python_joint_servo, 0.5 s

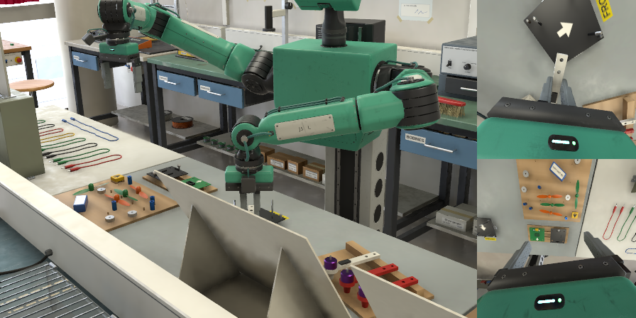R joints 144 59 -126 96 -64 100 -149, 536 -414 326, 0 0 -100, 0 -100 0, 110. L joints 99 24 -104 90 98 -79 96, 616 68 73, 0 0 -100, -51 86 0, 17. Torso joints 593. Base. Camera 1688 825 680, -76 -56 -33, -58 81 -4
right.servo_j([2.509, 1.026, -2.196, 1.672, -1.111, 1.740, -2.604])
right.gripper.move(0.110)
left.servo_j([1.729, 0.412, -1.818, 1.576, 1.719, -1.384, 1.669])
left.gripper.move(0.017)
torso.move(0.593)
base.move(0.000, 0.000, 0.000)

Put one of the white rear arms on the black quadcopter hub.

left.servo_j([1.692, 0.410, -1.831, 1.574, 1.685, -1.356, 1.673])
left.gripper.move(0.000)
